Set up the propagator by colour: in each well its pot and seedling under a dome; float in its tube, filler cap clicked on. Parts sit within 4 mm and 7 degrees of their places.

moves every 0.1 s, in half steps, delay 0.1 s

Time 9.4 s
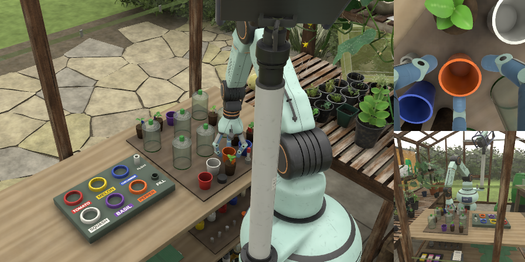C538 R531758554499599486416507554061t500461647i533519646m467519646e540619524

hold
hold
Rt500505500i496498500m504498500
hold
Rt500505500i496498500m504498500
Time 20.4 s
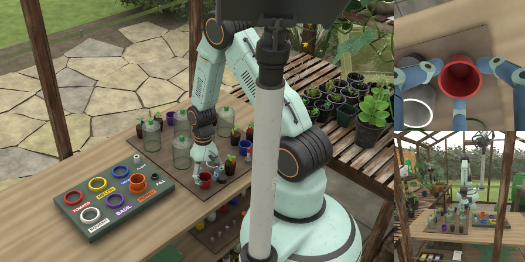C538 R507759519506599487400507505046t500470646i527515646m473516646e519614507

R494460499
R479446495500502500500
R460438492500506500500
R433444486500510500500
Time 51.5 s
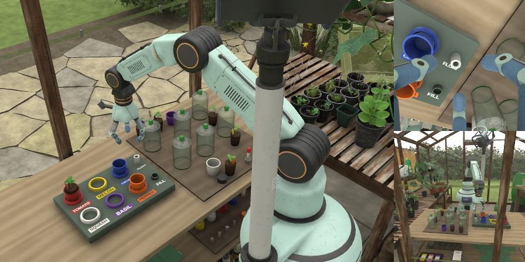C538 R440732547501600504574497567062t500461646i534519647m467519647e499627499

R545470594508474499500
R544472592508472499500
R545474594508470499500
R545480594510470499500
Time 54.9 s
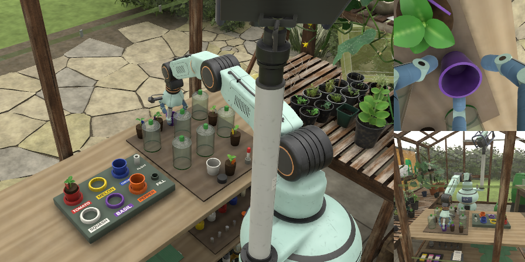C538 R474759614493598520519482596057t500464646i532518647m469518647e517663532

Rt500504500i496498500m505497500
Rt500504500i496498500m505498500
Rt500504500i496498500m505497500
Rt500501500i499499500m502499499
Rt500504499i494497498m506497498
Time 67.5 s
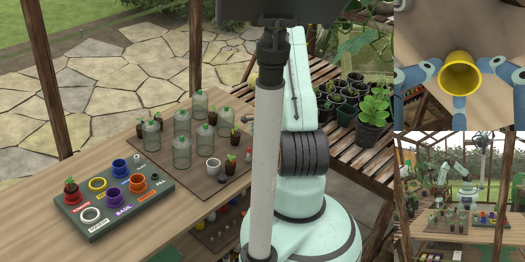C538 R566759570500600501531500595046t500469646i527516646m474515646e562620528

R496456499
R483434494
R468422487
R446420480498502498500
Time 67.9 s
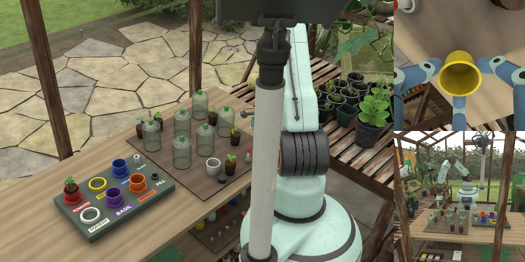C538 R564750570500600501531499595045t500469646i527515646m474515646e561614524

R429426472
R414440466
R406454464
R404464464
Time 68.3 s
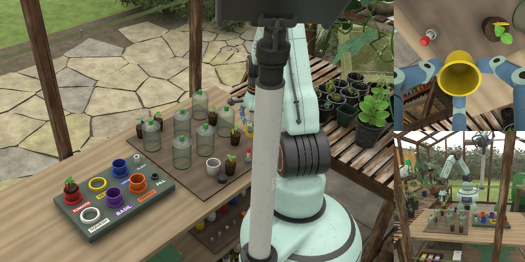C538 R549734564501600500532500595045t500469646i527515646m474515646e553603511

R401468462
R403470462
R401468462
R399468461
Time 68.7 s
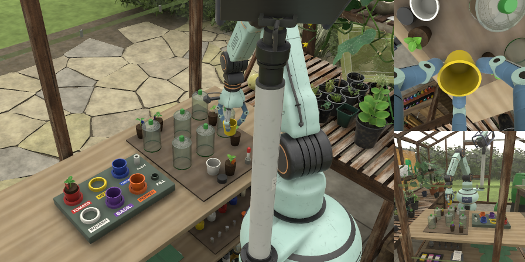C538 R528727556501600500532499595045t500469646i527515646m474515646e544598502

R401468462
R403470462
R401470462
R401476462
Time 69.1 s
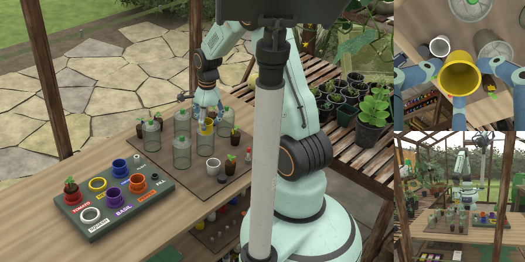C538 R506720548501600500532500595045t500469646i527515646m474515646e537596495

R399486463
R399504461
R399520461
R401530462
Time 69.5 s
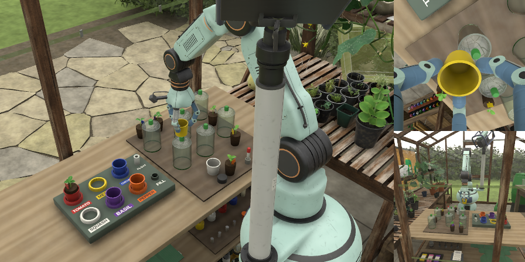C538 R484717539501600500532500595045t500469646i527515646m474515646e528598491

R404532464i490494496m510495497
R406534464500498502500
R403536462
R403534462
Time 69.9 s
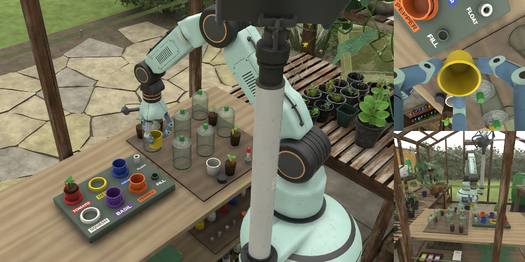C538 R462724531501600500531500595045t500469646i527515646m474515646e514606491

R401534460
R403534462
R403536462
R408538465
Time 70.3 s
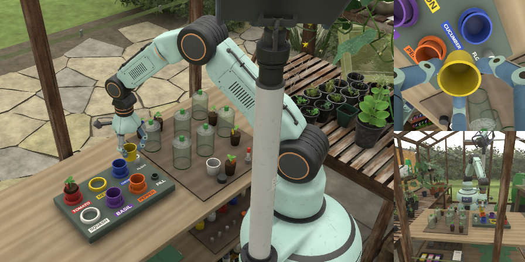C538 R440731523501600500531500595045t500469646i527515646m474515646e501617489

R414542466
R425542471
R442536478
R455530485
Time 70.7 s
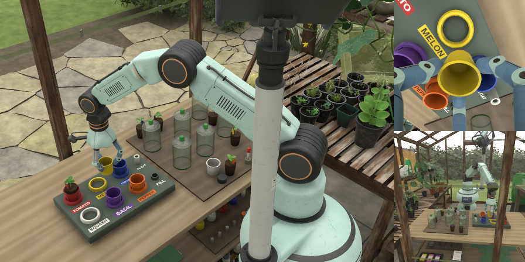C538 R421740516501600500531500595045t500469646i527515646m474515646e489632487

R470522488
R485512492
hold
R500500502
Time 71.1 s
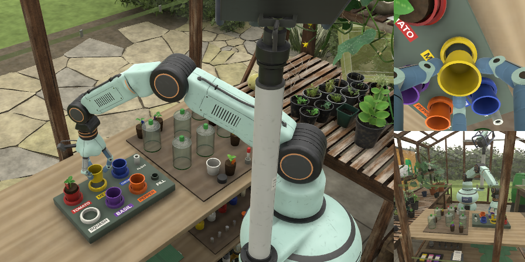C538 R414745513500600500531500595045t500469646i527515646m474515646e484640485

hold
R500502500
R502512498
R502522498498500500500
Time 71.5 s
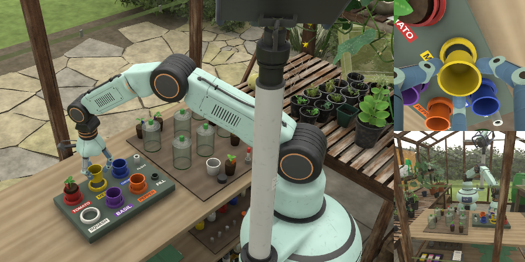C538 R414745513500600500531500595045t500469646i527515646m474515646e484640485

R502526498
R500524500
R500522500
R500516500
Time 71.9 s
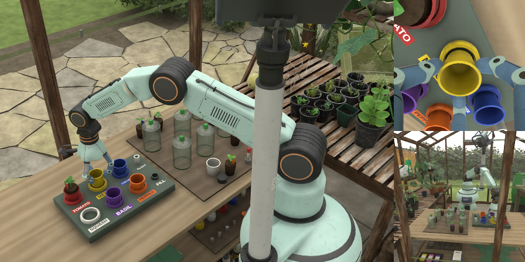C538 R414750513500600499531501595045t500469646i527515646m474515646e483643486

R500506500
R500502500
hold
hold
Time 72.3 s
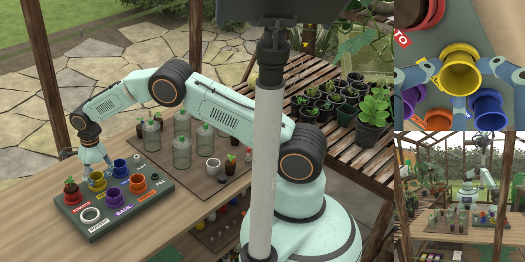C538 R414752513500600499531501595045t500469646i527515646m474515646e483644486

Rt500507498i493495498m508496498
Rt500502499i498498499m503499499
Rt500499500i501501500m499500500
Rt500497500i503502500m497502500
Rt500496500i503502500m497502500
hold
Rm497502500
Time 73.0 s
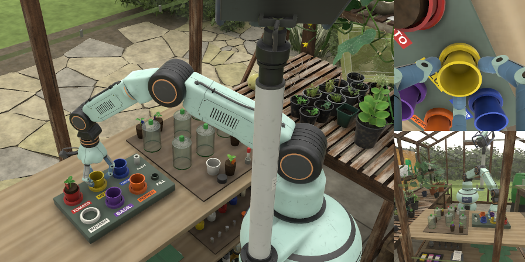C538 R414752513500600499531501595053t500465646i530517646m471517647e483644486

Rt500499500
hold
Ri501501500
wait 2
R500480500t500497500i502501500m498501500
R502456502
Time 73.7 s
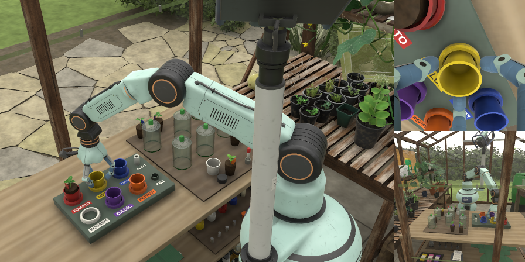C538 R414752513500600499531501595057t500464646i532518646m468518647e483644486

R513436504t500498500
R529430508500498500500
R561446515500496500500
R590468523500492500500
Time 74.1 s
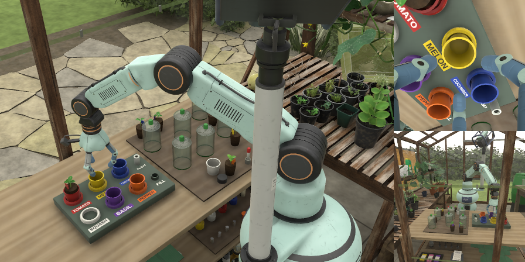C538 R418738514499600499530501595061t500461646i533519646m467519647e487634486

R603482527500490498500
R603488525500490498500
R603490527500488498500
R603488527500486498500
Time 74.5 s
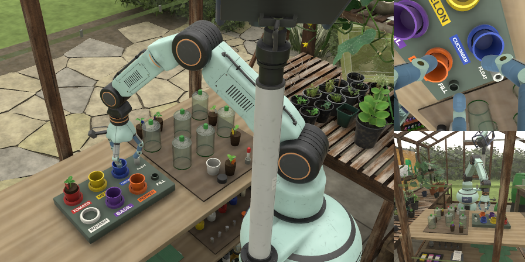C538 R441735519499600499523501597061t500461646i533519646m467519647e499618488

R605488527500486498500
R603490527500486500500
R603494527500486500500
R603498527502486498500
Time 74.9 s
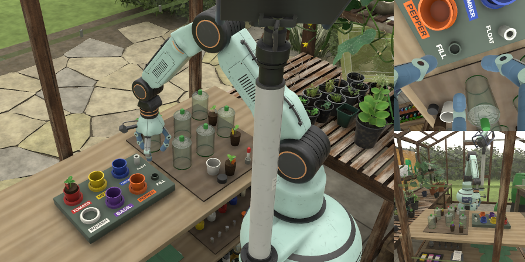C538 R464732525499600499512501599061t500461646i533519646m467519647e512608490

R603500525502486498500
R603502525500486498500
R603506527500488498500
R601512527500488498500
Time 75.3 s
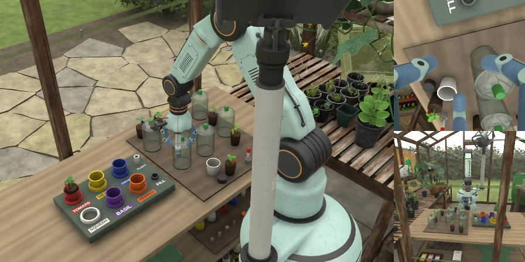C538 R487733530499600500501500600061t500461646i533519646m467519647e523601493

R597526524500490498500
R584538522502492500500
R565546516502494500500
R548548513
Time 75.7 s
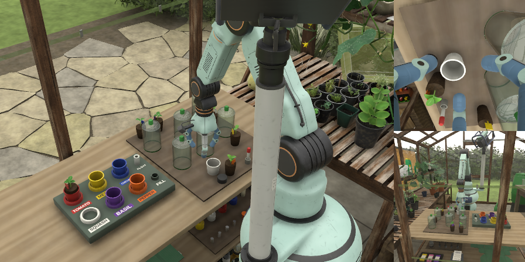C538 R507739535499600500494500600061t500461646i533519646m467519647e531601498

R536542509500498498500
R523532505
R510518502
hold
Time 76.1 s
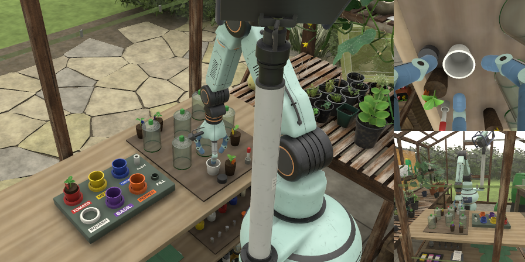C538 R514747537500600500492500600061t500461646i533519646m467519647e531605506

R500500500
hold
R500502500
R504510501
R507522503
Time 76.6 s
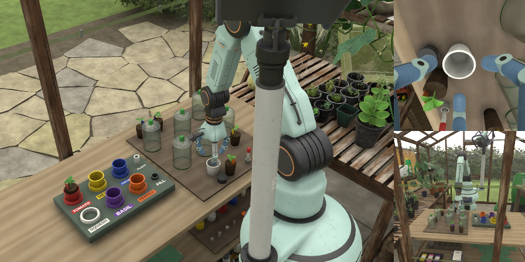C538 R514748537500600500493500600061t500461646i533519646m467519647e531606506

R505530503
R502532502
R500530500
R500526500
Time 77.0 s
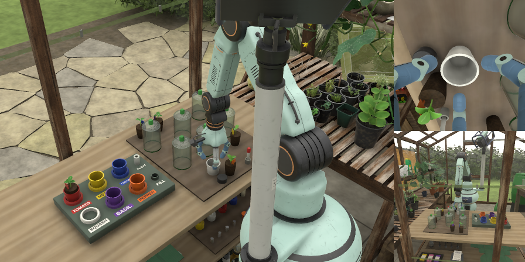C538 R515755537500600500493500600061t500461646i533519646m467519647e529610510

R500522498
R500516500
R500508500
hold
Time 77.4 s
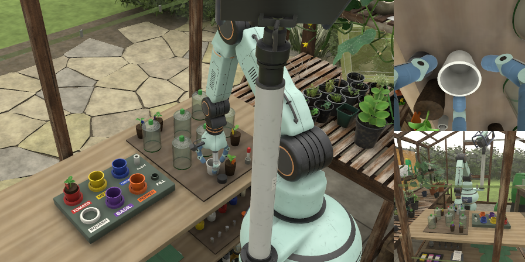C538 R515759537500600500493500600061t500461646i533519646m467519647e528614513

hold
Rt500504500i497498500m504498500
hold
Rt500504500i496498500m504497500
Rt500504500i497498500m504497500
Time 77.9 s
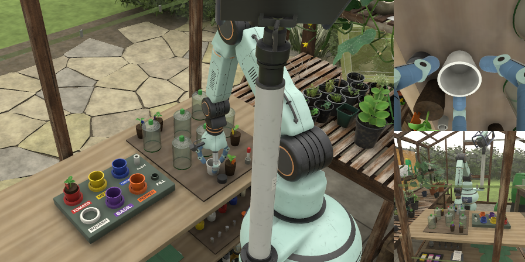C538 R515759537500600500493500600055t500465646i531518646m470518647e528614513

Rt500504500i497498500m504498500
Rt500504500i497498500m504498500
Rt500499500i500500501m501500500
Rt500503499i496498499m505497498
Rt500506498i492495497m509495497
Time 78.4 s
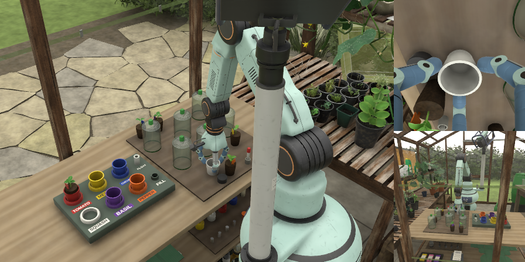C538 R515759537500600500493500600050t500467647i529517647m472516647e528614513

Rt500509497i489494496m511493496
hold
hold
R500480500
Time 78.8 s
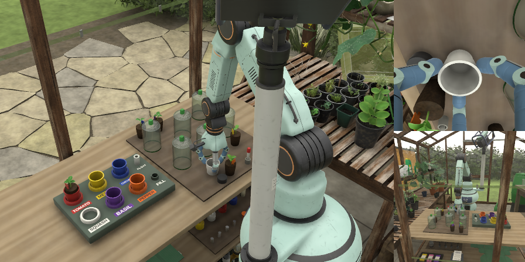C538 R515759537500600500493500600046t500469646i527516646m474515646e528614513

R500458500i490494497
R500438500
R495424497500498500500
R473424484500496500500
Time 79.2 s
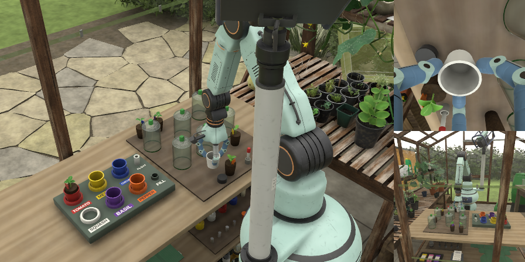C538 R515748537500600500492500600046t500469646i527516646m474515646e531608508

R449434469500494500500
R429458458500488498500
R416478450500486498500
R411488449498482500500
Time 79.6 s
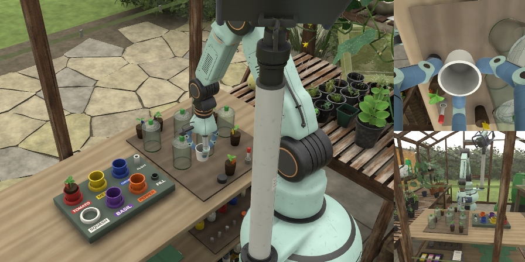C538 R503736530501600501485499599046t500469646i527516646m474514646e531599496

R413488448498480502500
R411488447498480502500
R411488447500478500500
R411488447500476500500
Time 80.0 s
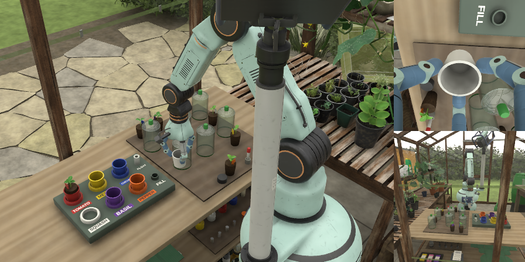C538 R483733519500600500471500596046t500469646i527516646m474514646e523599488

R411488447498476502500
R411492447498476502500
R413498446498476500500
R411502449500476500500
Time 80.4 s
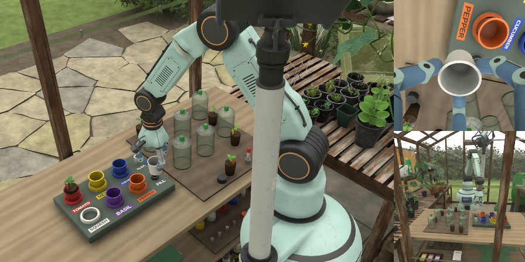C538 R463731507500600500454500589046t500469646i527516646m474514646e514602482

R411508449500476502500
R413510446498476502500
R413512446498478502500
R411514447500478502500
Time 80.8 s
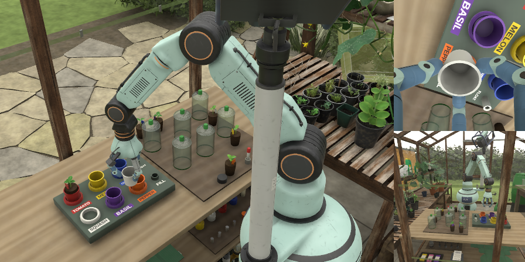C538 R444733495500600500438500579046t500469646i527516646m474514646e503608477

R413516448500480500500
R418522450498484500500
R426528454498486502500
R438534463500488502500
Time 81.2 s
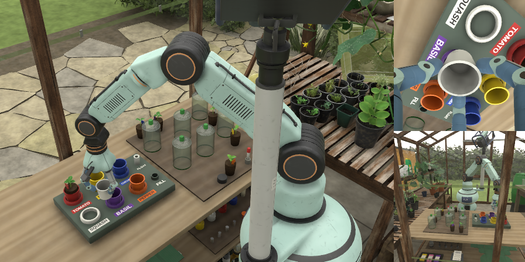C538 R425737484501600500428501569046t500469646i527516646m474514646e492619472

R451534473500492502500
R464530479
R476522485500498502500
R489512492
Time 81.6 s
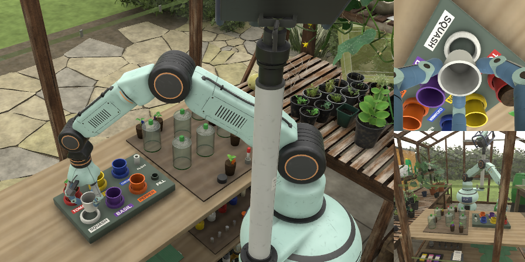C538 R415744479500600500425500566046t500469646i527516646m474514646e484629468

hold
R500500500
hold
R500502500
R500512498
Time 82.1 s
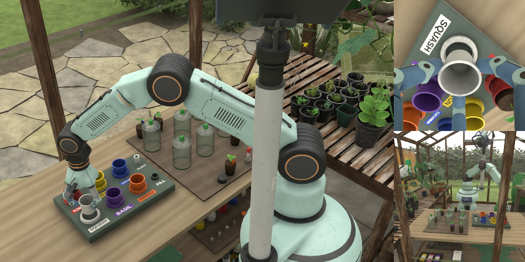C538 R414745478500600500424500565046t500469646i527516646m474514646e483631467

R501522496
R501526496t500507498i491493496m510495496
R500526500
R500520500
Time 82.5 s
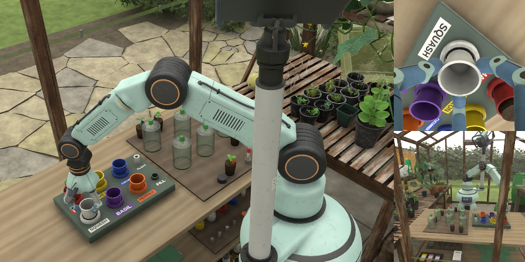C538 R414749477500600500424500565046t500469646i527515646m474515646e482633467

R500516500
R500508500
hold
hold
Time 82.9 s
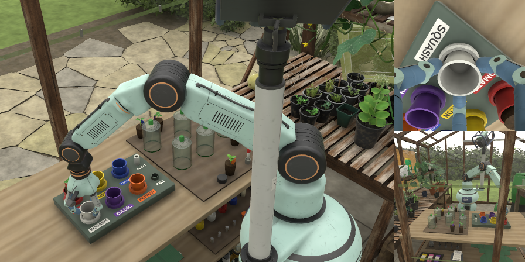C538 R414752477500600500424500565046t500469646i528515646m475515646e481635468

Rt500506499i492496498m506496498
Rt500502499i497499499m502499499
Rt500499500i501500500m499501500
Rt500497500i503501500m498502500
Rt500497500m498501500
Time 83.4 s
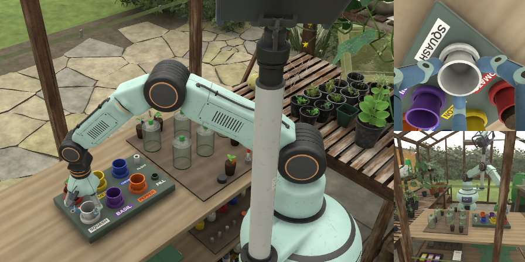C538 R414752477500600500424500565049t500468646i529516646m473516646e481635468

hold
Rm497501500
Rt500499500i500501500m497502500
Ri501502501
Rm498501501
Rt500499501
R500498500
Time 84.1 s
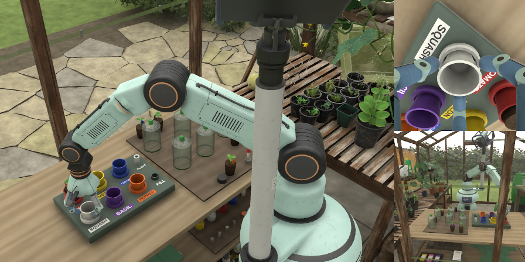C538 R414752477500600500424500565056t500464646i532518647m469518646e481635468

R500480500
R502460502
R511440506
R524432513
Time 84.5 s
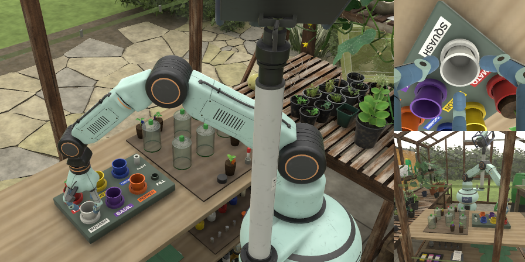C538 R415746477500600500424499565057t500464647i532518647m468518647e482632467

R555448526
R579472541
R590486549
R594492548
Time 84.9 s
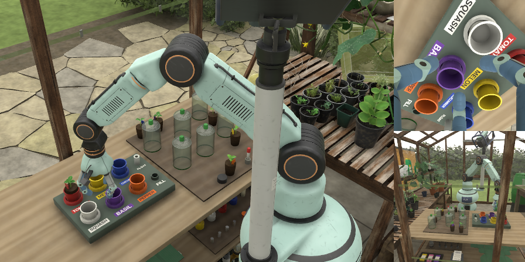C538 R428737484499600500424499565057t500464647i532518647m468518647e491619470

R594496548
R594496548500500498500
R596496548
R596496548
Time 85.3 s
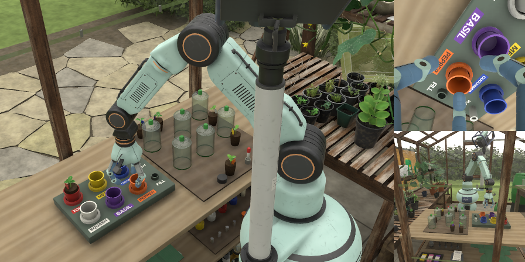C538 R449736495499600500424499565057t500464647i532518647m468518647e502609476

R592496549
R592496549
R594498548
R594502548
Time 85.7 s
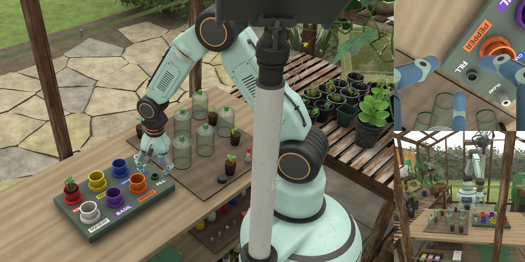C538 R470735505499600500424500565057t500464647i532518647m468518647e513602481

R594504548
R592506549
R594506548
R594508548
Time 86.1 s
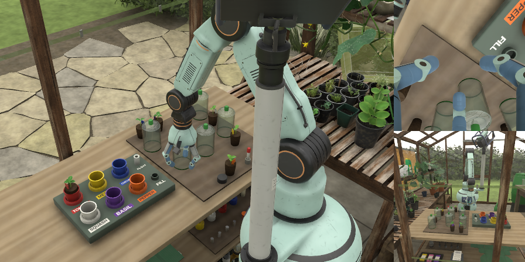C538 R491736516499600500424500565057t500464647i532518647m468518647e523598487

R592506549
R592506549
R590508545
R584508544
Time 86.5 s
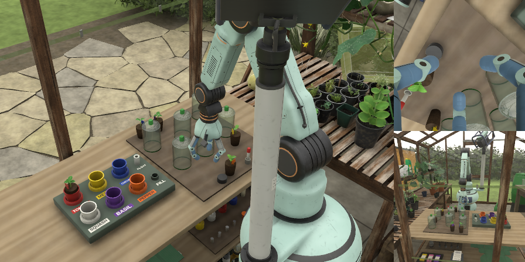C538 R512737526499600500424500565057t500464647i532518647m468518647e532597493

R572508538
R561508531
R546506523
R533506517
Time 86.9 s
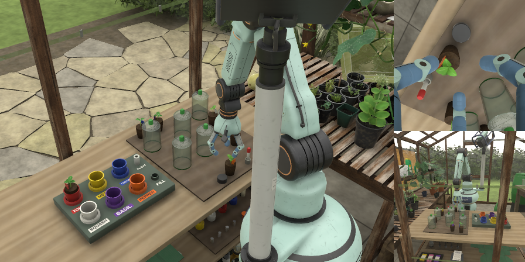C538 R527739534500600500424500565057t500464647i532518647m468518647e540598499

R516504510500500500500
R505500503
hold
hold
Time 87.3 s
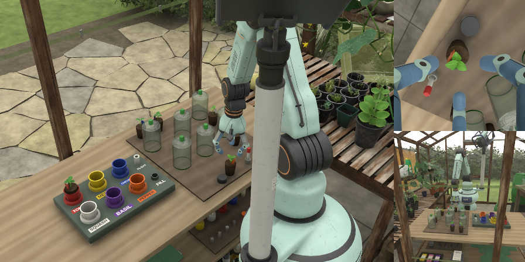C538 R530740535500600500424500565057t500464647i532518647m468518647e542598501

R502514500
R504528501
R504540501
R502548500
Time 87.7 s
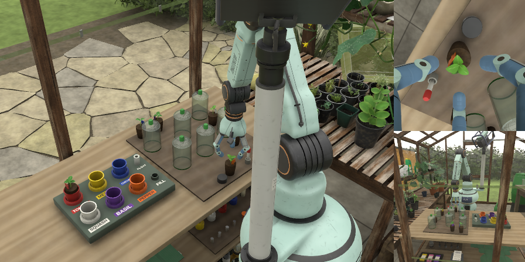C538 R531744535500600500424500565057t500464647i532518647m468518647e541600504

R500550498
R500544500
R500534500
R500524500
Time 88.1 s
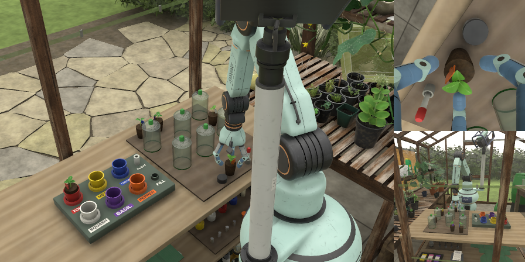C538 R531754535500600500424500565057t500464647i532518647m468518647e538607512

R500512498
hold
R500500500
hold
Rt500506500i495498500m505497500
hold
